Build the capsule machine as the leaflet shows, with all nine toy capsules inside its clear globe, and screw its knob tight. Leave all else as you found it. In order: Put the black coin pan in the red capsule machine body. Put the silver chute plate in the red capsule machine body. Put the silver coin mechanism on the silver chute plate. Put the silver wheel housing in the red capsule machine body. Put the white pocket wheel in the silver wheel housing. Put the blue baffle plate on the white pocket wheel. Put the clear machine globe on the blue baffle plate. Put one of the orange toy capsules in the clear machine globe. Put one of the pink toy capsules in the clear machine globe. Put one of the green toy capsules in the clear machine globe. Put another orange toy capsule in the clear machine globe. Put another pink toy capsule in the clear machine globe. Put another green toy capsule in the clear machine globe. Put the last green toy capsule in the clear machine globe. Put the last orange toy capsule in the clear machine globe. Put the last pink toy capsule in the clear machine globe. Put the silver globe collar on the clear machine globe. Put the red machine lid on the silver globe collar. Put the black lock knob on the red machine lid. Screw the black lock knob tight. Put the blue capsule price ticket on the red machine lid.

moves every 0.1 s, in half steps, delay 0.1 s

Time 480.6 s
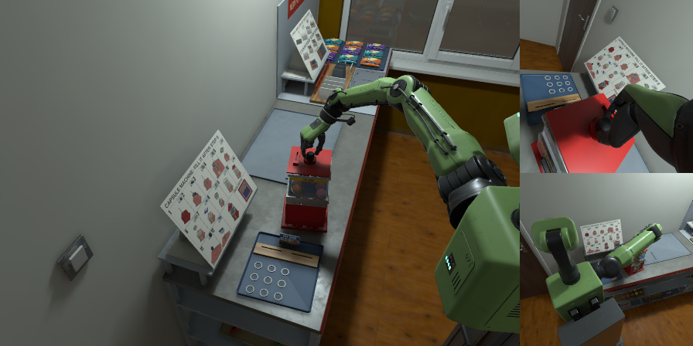C542 R543717518500600500406500466019t514525624i516572626m507544570r490541562e599634478

Rt484506500i515494500
Rt488509500i511492500
Rt496509500i504492500
Rt504510499i497490498
Rt508511499i494489498
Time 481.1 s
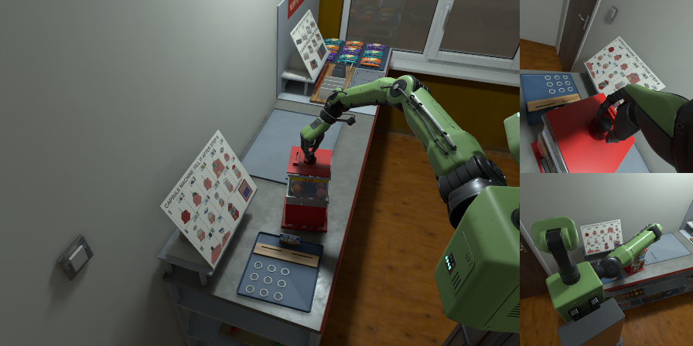C542 R543718518500600500406500466005t498534624i532563626m507544570r490541562e599634478

Rt509506500i495492498
Ri495493498
Rt509504499i494494497
Rt510505498i493494497
Rt511505498i493494497
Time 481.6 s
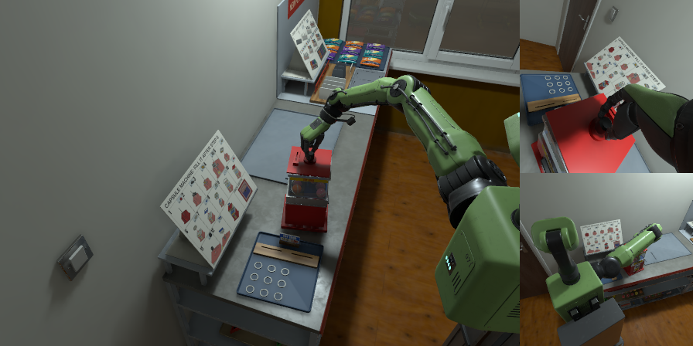C542 R542718518500600500406500465006t502533624i527564626m507544570r490541562e599634478

Rt511506498i493493498
Rt511507498i493492498
Rt510508498i494491498
Rt508509497i496490497
Rt503499499i497500499
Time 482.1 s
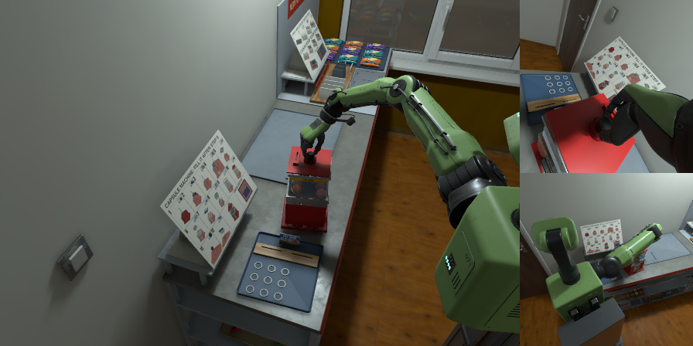C542 R542718518500600500406500465012t513529625i517569626m507544570r490541562e599634478

Rt501496500i498503500
Rt500495500i499504500
Rt497497500i504502500
Rt490500500i510499500
Rt485505500i515495500
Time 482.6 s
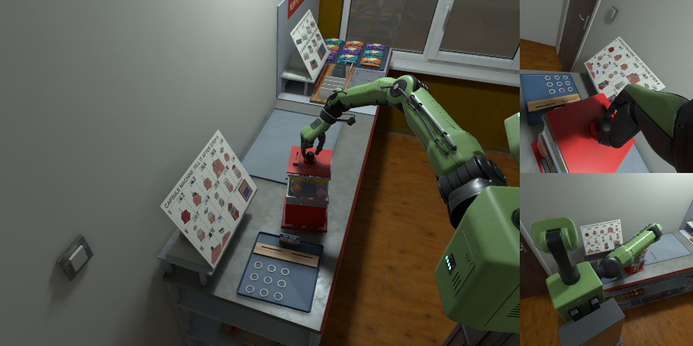C542 R543717518500600500406500466019t513525624i517573626m507544570r490541562e599634478

Rt485508500i513492500
Rt493508500i507492500
Rt501510500i499491499
Rt508511499i495490498
Rt508510499i494490498
